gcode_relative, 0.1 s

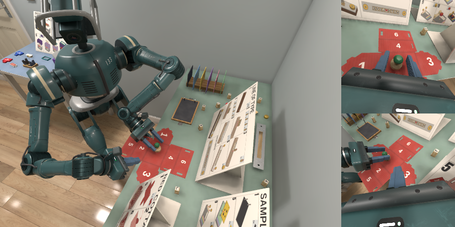R 517 -94 889, 10 78 -62, 99 -13 1, 0. L 477 41 822, 85 18 -50, 22 -98 1, 46. Base. Camera 882 -231 1551, -51 45 -73, 67 75 -1

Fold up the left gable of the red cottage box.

T2 G91 G1 X-5.1 Y-0.5 Z5.0
